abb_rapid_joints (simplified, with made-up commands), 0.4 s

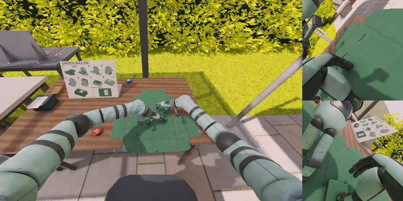R joints 45 23 -32 61 93 -59 -38, 575 -74 29, 11 21 -97, 43 87 24, 45, tips 13 10 104, 18 68 105, 3 68 105. L joints 62 25 -73 70 101 -48 -26, 480 -32 13, 1 -3 -100, -12 99 -3, 81, tips 13 11 102, 18 -88 105, 3 -90 105. Torso joints 291. Base. Head 0 42. Camera 112 1 621, 69 0 -72, 0 -100 0
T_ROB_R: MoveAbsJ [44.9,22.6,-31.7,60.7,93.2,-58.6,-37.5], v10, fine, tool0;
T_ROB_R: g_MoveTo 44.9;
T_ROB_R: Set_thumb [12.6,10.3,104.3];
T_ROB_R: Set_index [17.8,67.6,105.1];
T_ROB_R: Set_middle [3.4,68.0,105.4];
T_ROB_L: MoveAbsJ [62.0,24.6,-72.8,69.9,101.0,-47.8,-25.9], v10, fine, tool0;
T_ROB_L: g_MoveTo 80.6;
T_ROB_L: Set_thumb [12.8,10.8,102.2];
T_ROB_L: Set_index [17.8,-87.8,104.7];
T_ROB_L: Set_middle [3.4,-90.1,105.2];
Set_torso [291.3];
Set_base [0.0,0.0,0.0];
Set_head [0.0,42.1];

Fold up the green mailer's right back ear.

T_ROB_R: MoveAbsJ [46.5,27.2,-32.6,69.0,93.2,-63.2,-26.8], v150, fine, tool0;
T_ROB_R: g_MoveTo 36.0;
T_ROB_R: Set_thumb [13.4,16.8,104.3];
T_ROB_R: Set_index [17.8,62.2,105.1];
T_ROB_R: Set_middle [3.4,62.0,105.4];
T_ROB_L: MoveAbsJ [61.7,23.5,-73.3,68.0,100.9,-48.0,-26.2], v20, fine, tool0;
T_ROB_L: g_MoveTo 72.1;
T_ROB_L: Set_thumb [14.9,6.0,103.3];
T_ROB_L: Set_index [17.8,-89.5,104.5];
T_ROB_L: Set_middle [2.4,-87.4,107.0];
Set_base [0.0,-0.1,0.0];
Set_head [-0.1,42.0];
